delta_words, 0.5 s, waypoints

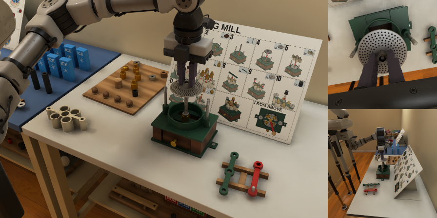R 54 452 725, 1 100 0, 88 0 -47, 17. Base. Camera 645, -1 60 80, 100 1 0

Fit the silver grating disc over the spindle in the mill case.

R down 24 close 17
